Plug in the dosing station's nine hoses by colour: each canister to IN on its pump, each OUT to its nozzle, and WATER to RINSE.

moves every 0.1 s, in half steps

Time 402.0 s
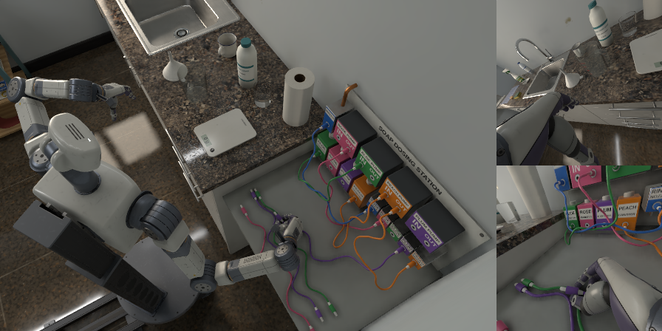C560 R518841381457569558580500560004t516533624i516559626m507544568r490541560l479541554e446841327 L368777473500600500454500411096t515512623i521394624m504394625r487393622l472396602e282757476

Rr500500501
Rm499500501
R499504499t500504499
hold
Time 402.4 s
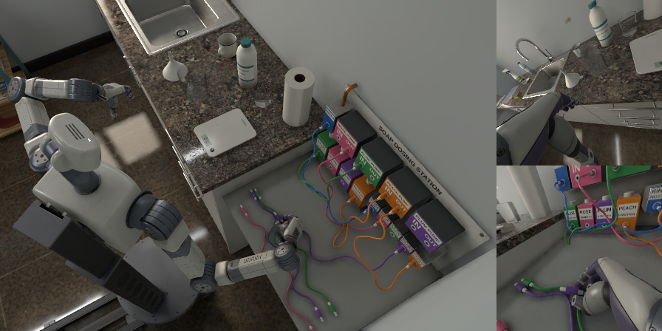C560 R518841381457569558580500560004t516533624i516559626m506544568r490541561l478540555e446841327 L368777473500600500454500411096t515512623i521394624m504394625r487393622l472396602e282757476

Rt501509498i501489497m500500501
Rt501516495i502483494m500500499r500500499
Rt502521493i504478491m500500497r500501498l501501498
Rr500501497
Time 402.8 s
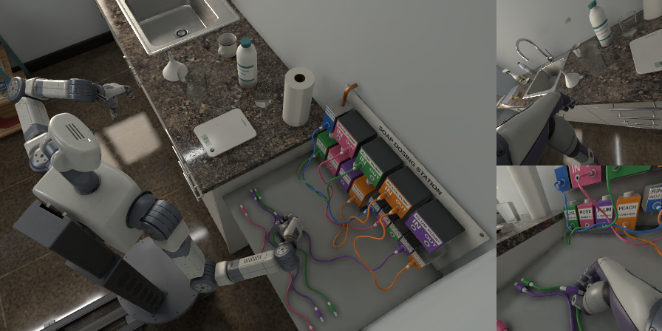C560 R518841381457569558580500560003t516534624i516559626m506544568r490541561l478540555e446841327 L368777473500600500454500411096t515512623i521394624m504394625r487393622l472396602e282757476

Rm500500497l501501498
Rt501517494i498482493m500500497r500501497l500501498
R500486500t502519493i497481492m500501498
R500460500t503520493i498480491m500501498l500501498
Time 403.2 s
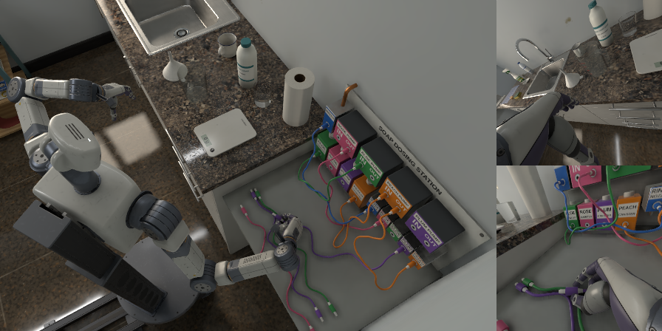C560 R518840381457569558580500560002t513534624i519559626m506544564r490542557l478541552e446841327 L368777473500600500454500411096t515512623i521394624m504394625r487393622l472396602e282757476

R503424503500502494500t503517494i499482492r500501499
R507398504498506485500t503511497i496488496
R524388503496516475500t504509498i495491497e543484503
R551398497495528466500
